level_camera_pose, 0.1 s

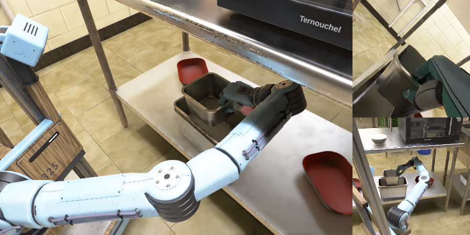R 106 610 636, -23 90 36, -71 -41 57, 0, tips 16 41 123, 22 53 126, 4 51 125, -12 50 121, -27 50 109. Camera 866, -7 71 70, 100 10 0
R526652409477590536429459557000t500500500i500500500m500500500r500500500l500500500

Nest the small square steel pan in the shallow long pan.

R526662409478590537430459558000t499530484i497475487m501491495r500498499l501498499
